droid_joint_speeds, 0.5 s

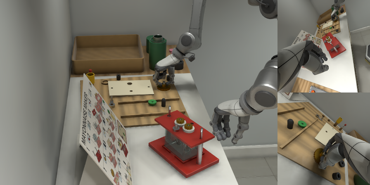R joints 9 104 -76 119 -19 -35 136, 368 -567 25, 1 -1 -100, 90 -44 1, 5, tips 17 35 122, 19 66 122, 7 47 73, -11 44 66. L joints 61 45 -39 98 94 -80 -29, 653 115 248, 0 1 -100, -6 100 1, 14, tips 16 -35 134, 25 -66 135, 6 -66 135, -11 -66 131. Torso joints 810. Base. Camera 1401 765 925, -49 -72 -49, -83 56 0

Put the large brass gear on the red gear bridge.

[0.06, 0.17, 0.05, 0.17, 0.18, 0.03, -0.12, 1.00, 0.000, 0.002, 0.000, 0.000, 0.000, 0.000, 0.000, 0.002, -0.009, 0.000, 0.004, -0.010, 0.00, 0.00, 0.00, 0.00, 0.00, 0.00, 0.00, 0.86, 0.000, 0.000, 0.000, 0.000, 0.000, 0.000, 0.000, 0.000, 0.000, 0.000, 0.000, 0.000, 0.000, 0.000, 0.000, 0.000]
